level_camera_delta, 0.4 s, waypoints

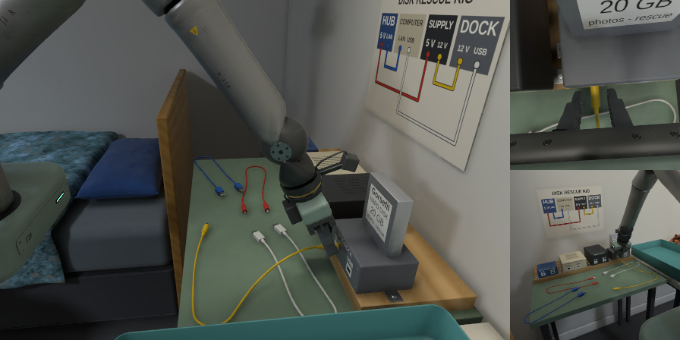R 138 393 517, 41 91 5, 12 0 -99, 32. Base. Camera 455, 0 43 90, 100 -1 0

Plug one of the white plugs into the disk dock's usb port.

R494481504500495500500 B500500500
